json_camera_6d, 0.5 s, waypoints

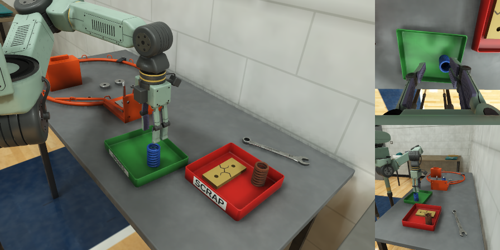R -95 12 769, -7 83 55, 66 45 -60, 54. Base. Camera 536, 7 -84 -54
{"arm": {"position": [-0.095, 0.012, 0.769], "rotation": [0.745, -0.318, 0.586, 0.663, 0.449, -0.599], "gripper": 0.054}, "base": [0.000, 0.000, 0.000]}

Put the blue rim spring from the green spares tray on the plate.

{"arm": {"position": [-0.088, 0.033, 0.749], "rotation": [0.743, -0.313, 0.592, 0.665, 0.446, -0.599], "gripper": 0.054}, "base": [-0.001, 0.000, 0.000]}
